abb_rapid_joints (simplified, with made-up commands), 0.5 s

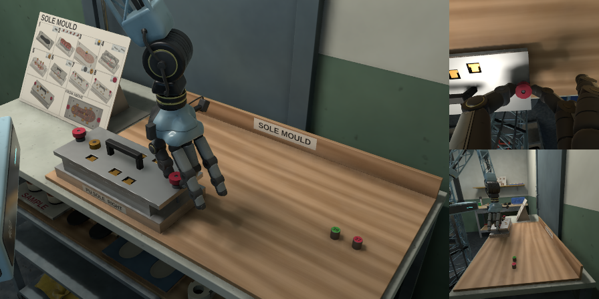R joints -60 35 -42 135 54 29 36, 475 179 118, 0 0 -100, 47 -89 0, 26, tips 0 -27 175, 30 106 171, 0 22 178, -30 104 172. Torso joints 599. Base. Camera 314 -640 729, 26 79 -55, 95 -32 0
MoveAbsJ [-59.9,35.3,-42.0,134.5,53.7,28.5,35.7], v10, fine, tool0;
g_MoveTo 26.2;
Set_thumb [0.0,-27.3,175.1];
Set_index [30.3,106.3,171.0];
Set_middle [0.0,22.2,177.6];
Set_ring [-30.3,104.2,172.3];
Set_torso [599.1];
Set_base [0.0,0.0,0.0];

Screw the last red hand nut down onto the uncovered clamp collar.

MoveAbsJ [-69.1,41.5,-53.5,134.7,64.1,36.3,82.5], v100, fine, tool0;
g_MoveTo 11.7;
Set_thumb [0.0,-5.0,166.4];
Set_index [30.3,99.0,174.9];
Set_middle [0.0,-13.0,160.7];
Set_ring [-30.3,100.9,174.1];
Set_base [-0.2,0.1,0.0];
